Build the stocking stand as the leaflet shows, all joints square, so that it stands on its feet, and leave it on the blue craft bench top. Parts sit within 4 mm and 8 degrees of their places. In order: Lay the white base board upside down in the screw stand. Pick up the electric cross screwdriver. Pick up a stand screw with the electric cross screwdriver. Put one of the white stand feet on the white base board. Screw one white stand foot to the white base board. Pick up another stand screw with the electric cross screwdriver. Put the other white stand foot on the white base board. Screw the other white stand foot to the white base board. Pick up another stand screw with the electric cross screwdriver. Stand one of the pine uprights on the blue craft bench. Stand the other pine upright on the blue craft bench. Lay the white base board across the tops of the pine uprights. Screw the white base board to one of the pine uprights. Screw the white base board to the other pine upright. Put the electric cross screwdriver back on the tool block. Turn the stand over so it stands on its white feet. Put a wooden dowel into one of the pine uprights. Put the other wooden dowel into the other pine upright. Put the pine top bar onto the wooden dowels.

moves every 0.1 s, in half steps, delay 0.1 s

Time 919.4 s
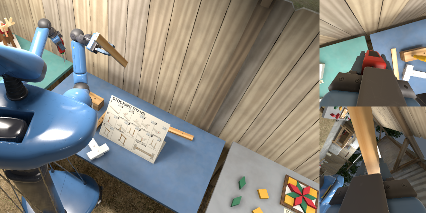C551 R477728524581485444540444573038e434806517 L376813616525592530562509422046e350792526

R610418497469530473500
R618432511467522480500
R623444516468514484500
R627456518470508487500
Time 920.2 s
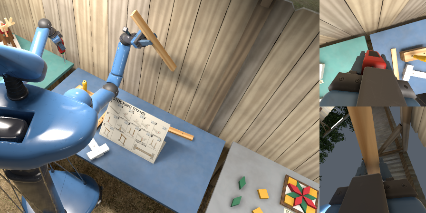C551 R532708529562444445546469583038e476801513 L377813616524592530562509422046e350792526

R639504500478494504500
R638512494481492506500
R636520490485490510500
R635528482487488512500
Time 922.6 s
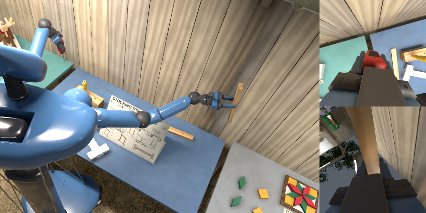C551 R649761482596480481515478596038e522800466 L377813616524592530562509422046e350791526

B497506496
B493516490
B488527483
B484536478
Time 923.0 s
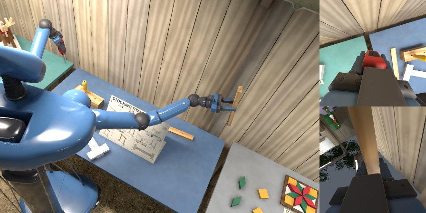C551 R646763472595480478518478596038e517800460 L377813614525593529559509420046e347791525

B480544473
B478549470
B477552468
B478551468
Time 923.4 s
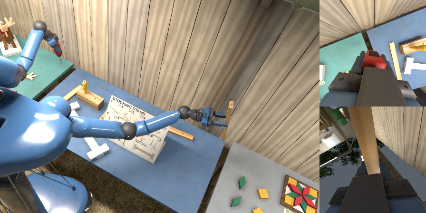C551 R626761440593480469526478594038e499800440 L372813605528592527552509415046e335791520

B479548469
B481544472
B484537476
B488528482
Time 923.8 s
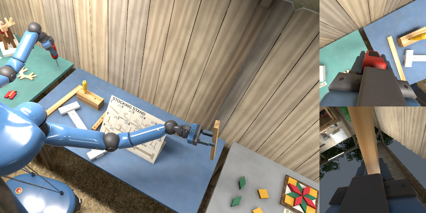C551 R607761412590480461534478591038e480800423 L368813598530592524544509411046e324792516

B492517489
hold
hold
hold
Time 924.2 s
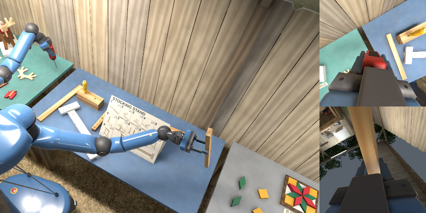C551 R602761406589480460536478591038e475800419 L367813597531592524543509410046e321792516

hold
hold
hold
hold
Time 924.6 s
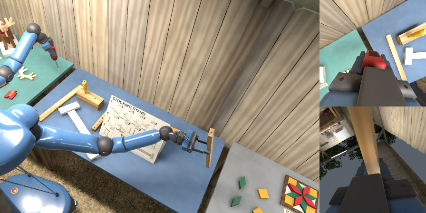C551 R603761406589480460536478591038e476800419 L367813597530592524543509410046e322791516

hold
hold
hold
R500512494499500503500
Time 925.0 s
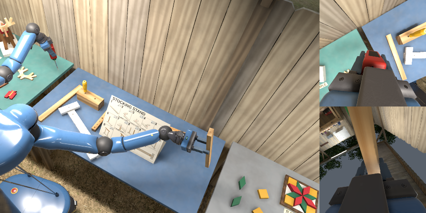C551 R603762406589480460536478591038e475800419 L367813597530592524543509410046e322792516

R498530488498502505500
R496560478496502508500
R498586471495504510500
R497602467494504513500
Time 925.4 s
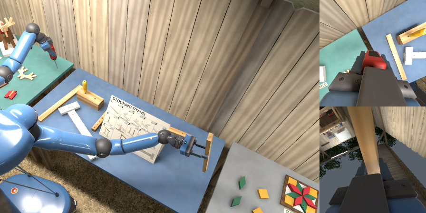C551 R603774402590484458539483590038e473804417 L367813597531592524543509410046e322792516

R494608466495504515500
R490608465493504515500
R485606465493504515500
R481608464495504515500
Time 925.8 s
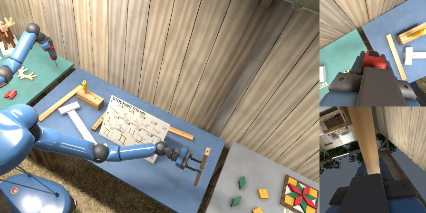C551 R601799394590492456543492590038e469813414 L367813597530592524543509410046e322791516

R478604467496504514500
R480594473496502514500
R484576480497502510500
R492554488498502505500
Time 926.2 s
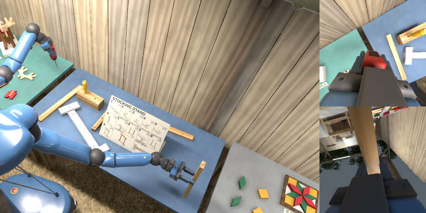C551 R597820389589499455545499589038e465819411 L367813597530592524543509410046e322791516

R497538497
R500522500
R500512500
R499504498
